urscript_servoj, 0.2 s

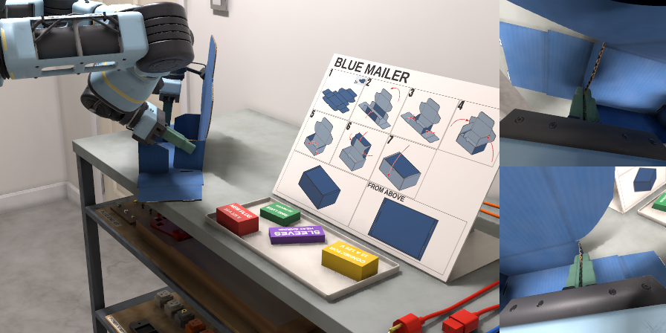R joints 114 13 -119 113 -141 98 -48, 511 -101 60, 75 -33 -58, -40 -92 0, 2. L joints 110 17 -101 69 98 -87 28, 551 112 47, -14 6 -99, -40 -92 0, 2. Torso joints 458. Base. Camera -31 -1264 486, 48 81 -35, 86 -51 0
servoj([1.9960, 0.2355, -2.0812, 1.9695, -2.4566, 1.7081, -0.8375]) # right
rq_move(250) # right
servoj([1.9139, 0.2941, -1.7673, 1.2129, 1.7086, -1.5146, 0.4942]) # left
rq_move(249) # left
set_torso([0.458])
set_base([0.000, 0.000, 0.0000])

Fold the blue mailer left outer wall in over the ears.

servoj([1.9783, 0.1933, -2.1328, 1.9655, -2.5290, 1.7668, -0.7848]) # right
rq_move(255) # right
servoj([1.9061, 0.2961, -1.7726, 1.2190, 1.6986, -1.4986, 0.5026]) # left
rq_move(254) # left
set_base([0.000, 0.000, 0.0001])
